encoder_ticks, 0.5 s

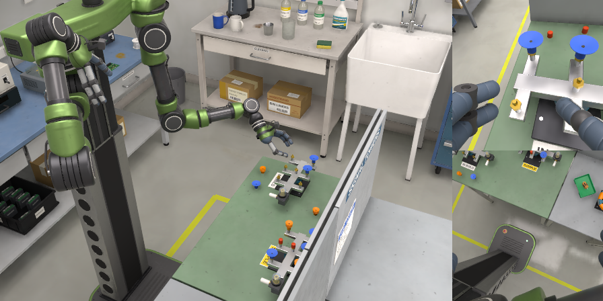R joints 47 81 143 -27 95 -6, 234 -231 1605, 32 22 -92, 47 -88 -5, 126, tips 0 -75 146, 12 74 147, -12 74 147. L joints 44 -1 93 54 -80 28, 533 466 1001, 75 24 -62, 17 -97 -17, 52, tips 0 35 146, 12 -34 146, -12 -34 146. Torso joints 812. Base. Camera 1125 -1133 2285, -39 70 -61, 88 47 -3
2586,2974,3673,1736,3124,1980,126,0,-75,146,12,74,147,-12,74,147,2547,2038,3102,2658,1138,2372,52,0,35,146,12,-34,146,-12,-34,146,812,0,0,2048

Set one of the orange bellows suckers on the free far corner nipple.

2586,2973,3673,1736,3125,1980,126,0,-75,146,12,74,147,-12,74,147,2523,1918,3180,2624,1289,2604,52,0,35,146,12,-34,146,-12,-34,146,812,0,0,2048
